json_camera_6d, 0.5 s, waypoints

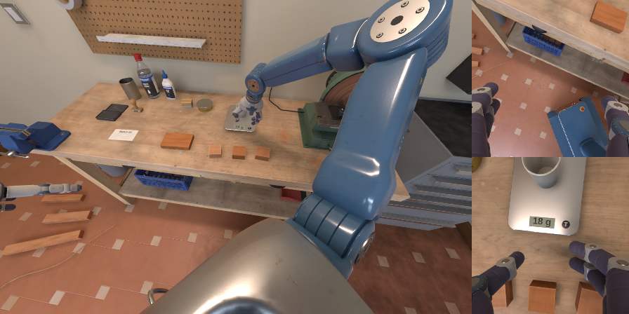R 49 -170 720, -11 33 94, 99 5 10, 57, tips 0 -42 146, 12 32 147, -12 32 147. L -465 91 373, -2 22 98, 97 -21 7, 126, tips 0 75 145, 12 -74 147, -12 -74 147. Camera 589, 1 -60 -80
{"right": {"position": [0.049, -0.170, 0.720], "rotation": [0.019, -0.941, 0.339, 0.994, 0.055, 0.096], "gripper": 0.057, "thumb": [0.000, -0.042, 0.146], "index": [0.012, 0.032, 0.147], "middle": [-0.012, 0.032, 0.147]}, "left": {"position": [-0.465, 0.091, 0.373], "rotation": [-0.224, -0.953, 0.205, 0.974, -0.215, 0.070], "gripper": 0.126, "thumb": [0.000, 0.075, 0.145], "index": [0.012, -0.074, 0.147], "middle": [-0.012, -0.074, 0.147]}}

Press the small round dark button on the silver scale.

{"right": {"position": [0.049, -0.165, 0.742], "rotation": [0.096, -0.945, 0.312, 0.992, 0.115, 0.042], "gripper": 0.037, "thumb": [0.000, -0.027, 0.144], "index": [0.012, 0.024, 0.145], "middle": [-0.012, 0.024, 0.145]}, "left": {"position": [-0.464, 0.092, 0.372], "rotation": [-0.226, -0.952, 0.205, 0.974, -0.216, 0.071], "gripper": 0.126, "thumb": [0.000, 0.075, 0.145], "index": [0.012, -0.074, 0.147], "middle": [-0.012, -0.074, 0.147]}}
